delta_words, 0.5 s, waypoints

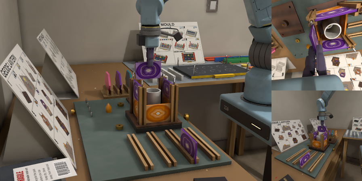R 48 198 980, 0 100 0, 26 0 -97, 4. Base. Camera 406, 0 29 96, 100 0 0

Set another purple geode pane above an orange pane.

R down 44 close 4 B500500500
